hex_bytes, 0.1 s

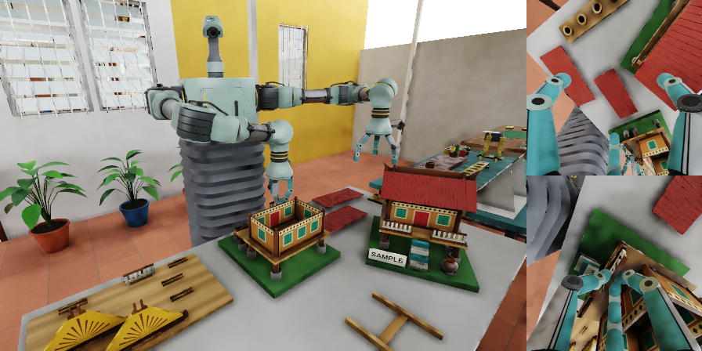R 49 387 832, 0 100 0, 61 0 -79, 2, tips 0 -13 146, 7 4 146, -5 4 145. L 424 268 958, 0 100 0, 61 0 -79, 134, tips 0 75 147, 65 -38 147, -65 -37 147. Base. Camera 530, -1 33 94, 100 2 0

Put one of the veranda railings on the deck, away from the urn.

800800800800800800FFF8008008008008008008008008008008008008008008000E4800800800800800800800800800800800800
